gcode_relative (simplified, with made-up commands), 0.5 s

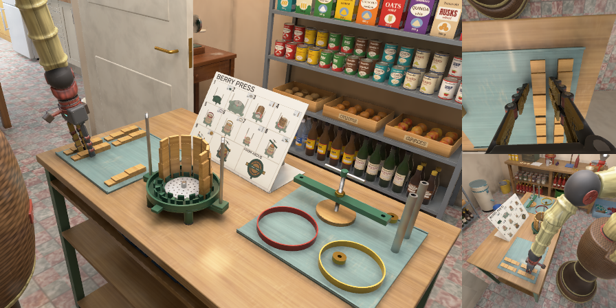R 349 490 32, 16 7 -98, -40 92 0, 44. Base. Camera 314 -773 678, 37 79 -48, 91 -40 4

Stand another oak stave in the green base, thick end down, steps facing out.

G91 G1 X-0.2 Y-0.4 Z-0.5 A0.0 B0.0 C0.0 S17.0
